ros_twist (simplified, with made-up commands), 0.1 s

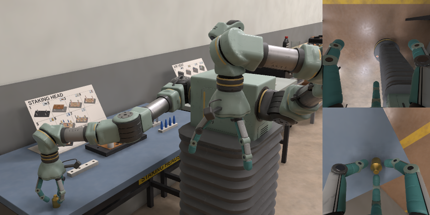R 579 -402 39, 0 0 -100, 90 43 0, 40, tips 0 -28 146, 25 14 146, -24 14 146. L 486 231 366, 0 0 -100, 51 -86 0, 142, tips 0 82 147, 71 -41 147, -71 -41 147. Base. Camera 1139 570 698, -74 -61 -30, -63 77 -2

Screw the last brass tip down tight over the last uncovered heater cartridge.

right_twist: {linear: {x: 0.002, y: 0.002, z: -0.032}, angular: {x: 0.00, y: 0.00, z: 0.00}}
right_gripper: {position: 0.041}
right_thumb: {thumb_x: 0.000, thumb_y: 0.000, thumb_z: 0.000}
right_index: {index_x: 0.000, index_y: 0.000, index_z: 0.000}
right_middle: {middle_x: 0.000, middle_y: 0.000, middle_z: 0.000}
left_twist: {linear: {x: 0.000, y: 0.000, z: 0.000}, angular: {x: 0.00, y: 0.00, z: 0.00}}
left_gripper: {position: 0.142}
left_thumb: {thumb_x: 0.000, thumb_y: 0.000, thumb_z: 0.000}
left_index: {index_x: 0.000, index_y: 0.000, index_z: 0.000}
left_middle: {middle_x: 0.000, middle_y: 0.000, middle_z: 0.000}
cmd_vel: {linear: {x: 0.000, y: 0.000}, angular: {z: 0.00}}
